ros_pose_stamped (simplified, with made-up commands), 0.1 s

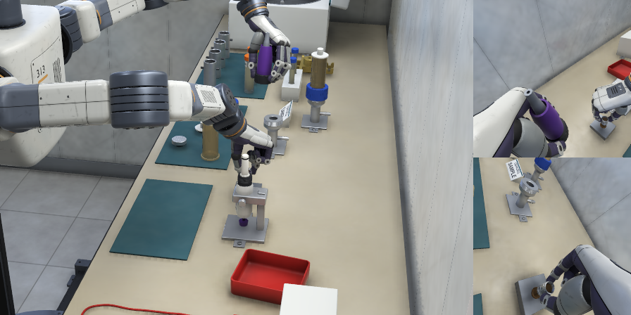R 542 94 68, 0 0 -100, 71 70 0, 7, tips 15 30 124, 16 59 126, 6 44 69, -10 40 62, -21 40 56. L 550 255 236, -13 -39 -91, -94 34 -1, 31, tips 15 -23 124, 24 -70 125, 6 -70 125, -10 -43 55, -22 -42 50. Camera 712 -1379 897, -12 87 -47, 99 15 2
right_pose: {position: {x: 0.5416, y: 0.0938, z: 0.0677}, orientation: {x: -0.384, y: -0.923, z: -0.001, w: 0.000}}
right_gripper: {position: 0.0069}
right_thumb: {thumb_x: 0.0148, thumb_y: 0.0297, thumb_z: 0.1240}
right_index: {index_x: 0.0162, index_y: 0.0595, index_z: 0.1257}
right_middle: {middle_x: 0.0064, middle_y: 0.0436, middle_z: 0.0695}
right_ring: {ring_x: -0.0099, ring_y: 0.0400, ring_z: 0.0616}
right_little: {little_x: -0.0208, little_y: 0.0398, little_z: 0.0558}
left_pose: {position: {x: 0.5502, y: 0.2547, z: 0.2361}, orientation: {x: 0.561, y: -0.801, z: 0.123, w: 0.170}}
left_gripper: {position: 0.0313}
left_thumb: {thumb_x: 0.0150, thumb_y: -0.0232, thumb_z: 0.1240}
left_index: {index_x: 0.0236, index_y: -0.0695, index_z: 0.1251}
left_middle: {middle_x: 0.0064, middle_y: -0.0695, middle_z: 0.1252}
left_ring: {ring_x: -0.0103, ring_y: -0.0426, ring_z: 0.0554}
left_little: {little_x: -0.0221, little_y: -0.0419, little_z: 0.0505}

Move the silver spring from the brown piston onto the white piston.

right_pose: {position: {x: 0.5412, y: 0.0918, z: 0.1022}, orientation: {x: -0.384, y: -0.923, z: -0.001, w: 0.000}}
right_gripper: {position: 0.0000}
right_thumb: {thumb_x: 0.0159, thumb_y: 0.0399, thumb_z: 0.1214}
right_index: {index_x: 0.0178, index_y: 0.0486, index_z: 0.1221}
right_middle: {middle_x: 0.0064, middle_y: 0.0436, middle_z: 0.0665}
right_ring: {ring_x: -0.0099, ring_y: 0.0400, ring_z: 0.0598}
right_little: {little_x: -0.0208, little_y: 0.0397, little_z: 0.0538}
left_pose: {position: {x: 0.5499, y: 0.2547, z: 0.2365}, orientation: {x: 0.561, y: -0.801, z: 0.123, w: 0.170}}
left_gripper: {position: 0.0163}
left_thumb: {thumb_x: 0.0184, thumb_y: -0.0554, thumb_z: 0.1129}
left_index: {index_x: 0.0217, index_y: -0.0534, index_z: 0.1202}
left_middle: {middle_x: 0.0060, middle_y: -0.0527, middle_z: 0.1183}
left_ring: {ring_x: -0.0106, ring_y: -0.0421, ring_z: 0.0558}
left_little: {little_x: -0.0216, little_y: -0.0419, little_z: 0.0504}
